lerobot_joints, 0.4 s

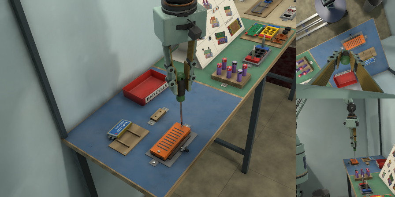R joints 2 31 128 0 21 -150, 610 -23 203, 0 0 -100, 55 84 0, 31. Torso joints 220. Base. Camera 186 601 771, 52 -58 -63, -78 -61 -8
{"j1.pos": 2.3, "j2.pos": 30.6, "j3.pos": 128.4, "j4.pos": 0.3, "j5.pos": 21.0, "j6.pos": -149.6, "grip.pos": 17, "t1.pos": 220.2, "forward.pos": 0.0, "left.pos": 0.0, "turn_left.pos": 0.0}

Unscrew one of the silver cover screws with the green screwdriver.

{"j1.pos": 2.4, "j2.pos": 30.5, "j3.pos": 128.7, "j4.pos": 0.2, "j5.pos": 20.7, "j6.pos": -112.2, "grip.pos": 0, "t1.pos": 220.2, "forward.pos": 0.0, "left.pos": -0.1, "turn_left.pos": 0.0}
